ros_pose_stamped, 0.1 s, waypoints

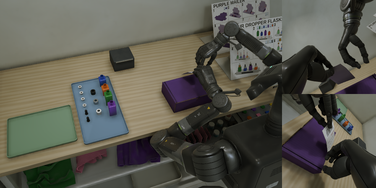R 586 -109 935, 4 0 -100, 3 100 0, 15, tips 15 32 125, 21 61 125, 4 61 125, -12 62 122, -28 64 109. L 521 -25 979, 85 -2 -53, -53 2 -85, 0, tips 15 -40 124, 17 -52 126, 6 -44 68, -10 -41 61, -22 -41 55. Base. Camera -247 601 1838, 62 -27 -73, -38 -93 2
right_pose: {position: {x: 0.5862, y: -0.1087, z: 0.9354}, orientation: {x: 0.013, y: 1.000, z: 0.001, w: 0.018}}
right_gripper: {position: 0.0147}
right_thumb: {thumb_x: 0.0153, thumb_y: 0.0318, thumb_z: 0.1245}
right_index: {index_x: 0.0213, index_y: 0.0614, index_z: 0.1253}
right_middle: {middle_x: 0.0041, middle_y: 0.0615, middle_z: 0.1254}
right_ring: {ring_x: -0.0121, ring_y: 0.0621, ring_z: 0.1219}
right_little: {little_x: -0.0278, little_y: 0.0639, little_z: 0.1094}
left_pose: {position: {x: 0.5209, y: -0.0247, z: 0.9795}, orientation: {x: -0.610, y: 0.627, z: -0.346, w: 0.339}}
left_gripper: {position: 0.0000}
left_thumb: {thumb_x: 0.0152, thumb_y: -0.0401, thumb_z: 0.1241}
left_index: {index_x: 0.0166, index_y: -0.0520, index_z: 0.1257}
left_middle: {middle_x: 0.0062, middle_y: -0.0437, middle_z: 0.0682}
left_ring: {ring_x: -0.0098, ring_y: -0.0413, ring_z: 0.0608}
left_little: {little_x: -0.0215, little_y: -0.0405, little_z: 0.0550}
base: {forward: 0.0000, left: 0.0000, turn_left: 0.000}

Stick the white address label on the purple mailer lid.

right_pose: {position: {x: 0.5856, y: -0.1092, z: 0.9345}, orientation: {x: 0.013, y: 1.000, z: 0.001, w: 0.018}}
right_gripper: {position: 0.0145}
right_thumb: {thumb_x: 0.0154, thumb_y: 0.0315, thumb_z: 0.1246}
right_index: {index_x: 0.0213, index_y: 0.0615, index_z: 0.1253}
right_middle: {middle_x: 0.0041, middle_y: 0.0614, middle_z: 0.1257}
right_ring: {ring_x: -0.0121, ring_y: 0.0620, ring_z: 0.1219}
left_pose: {position: {x: 0.5209, y: -0.0247, z: 0.9796}, orientation: {x: -0.610, y: 0.627, z: -0.346, w: 0.339}}
left_thumb: {thumb_x: 0.0157, thumb_y: -0.0432, thumb_z: 0.1232}
left_index: {index_x: 0.0172, index_y: -0.0481, index_z: 0.1244}
left_middle: {middle_x: 0.0061, middle_y: -0.0437, middle_z: 0.0688}
left_ring: {ring_x: -0.0099, ring_y: -0.0415, ring_z: 0.0612}
left_little: {little_x: -0.0213, little_y: -0.0405, little_z: 0.0549}
